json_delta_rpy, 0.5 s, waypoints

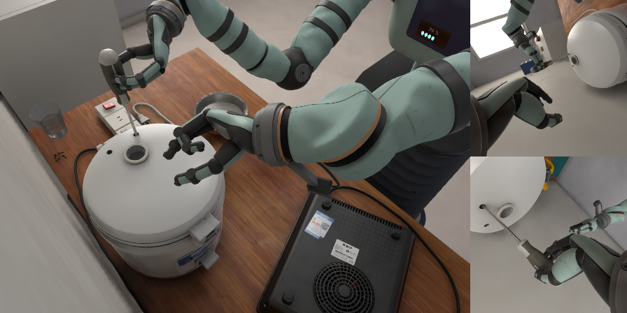R 687 -274 395, 99 -12 -11, 12 99 -5, 23, tips 14 20 104, 19 57 105, 5 55 105. L 724 -47 426, 85 -25 -47, 28 96 0, 15, tips 13 -20 104, 13 -59 105, 5 -37 62. Camera 834 185 778, -39 -45 -80, -76 65 1

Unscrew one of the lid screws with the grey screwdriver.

{"right": {"position": {"x": 14.1, "y": 5.8, "z": -0.7}, "rotation": {"roll": -3.6, "pitch": 1.7, "yaw": -44.9}, "grip": 0.11, "thumb": {"thumb_x": 1.6, "thumb_y": 15.3, "thumb_z": -3.3}, "index": {"index_x": -0.7, "index_y": -6.8, "index_z": -2.1}, "middle": {"middle_x": 0.2, "middle_y": -6.4, "middle_z": -2.4}}, "left": {"position": {"x": -0.1, "y": 0.7, "z": 0.4}, "rotation": {"roll": -0.2, "pitch": -0.2, "yaw": 0.1}, "thumb": {"thumb_x": 0.1, "thumb_y": 0.0, "thumb_z": 0.0}, "index": {"index_x": -0.2, "index_y": -0.2, "index_z": 0.0}, "middle": {"middle_x": -0.1, "middle_y": 0.6, "middle_z": -0.5}}}
